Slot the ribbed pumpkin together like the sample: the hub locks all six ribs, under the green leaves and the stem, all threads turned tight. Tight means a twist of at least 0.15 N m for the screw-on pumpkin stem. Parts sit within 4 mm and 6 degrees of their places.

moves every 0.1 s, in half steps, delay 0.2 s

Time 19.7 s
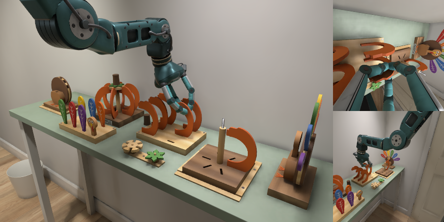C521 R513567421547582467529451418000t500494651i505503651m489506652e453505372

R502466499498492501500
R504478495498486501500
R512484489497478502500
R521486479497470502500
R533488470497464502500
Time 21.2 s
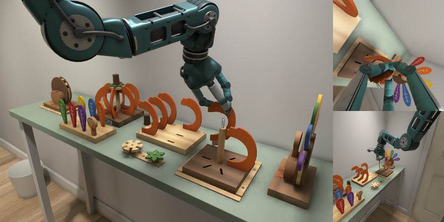C521 R539558397558581507578448464000t500494651i505503651m489506652e461507356

R523512471501470502500
R514508483501478502500
R504506491501484502500
R501502497501490502500
hold
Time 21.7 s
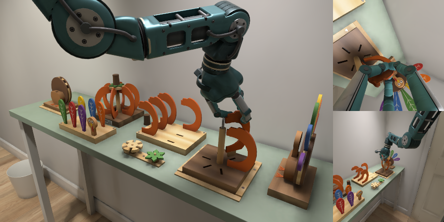C521 R545561390553582522585450483000t500494651i505503651m489506652e467505352

hold
R502504503497500499500
R503510505
R503514505
R501514502
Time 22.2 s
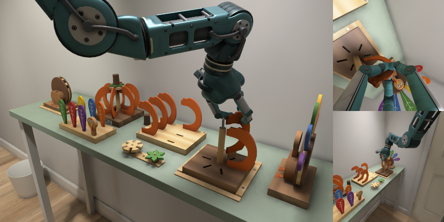C521 R545562391552582522585450486000t500494651i505503651m489506652e468504352

R500512500
R500512500
hold
R500502500
hold
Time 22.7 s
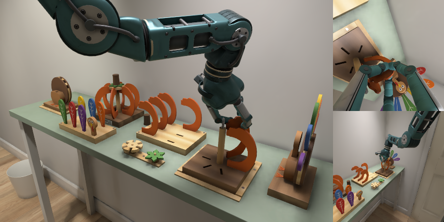C521 R545565391552582522585450486000t500494651i505503651m489506652e468504353

hold
hold
R500510500
R500518500t500520487i475486479m527484480
R500514500t500512492i483490486m520488486
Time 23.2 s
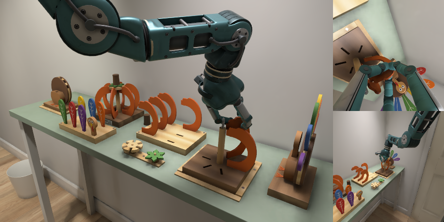C521 R545565391552582522585450486000t500494651i505503651m489506652e468504353

Rt500497498i500500496m504497496
Rt500486501i512507501m493504500
Rt500485502i515508502m491505501
Rt500487503i515509503m491505502
Rt500495501i507504501m495503501
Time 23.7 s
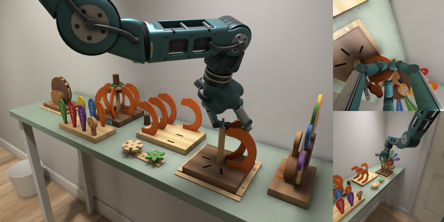C521 R545568391552582522585450486012t500485651i511506651m486508651e469504353

Rt500499500i501501500m499501500
hold
hold
R487478493
R475460491498504501500
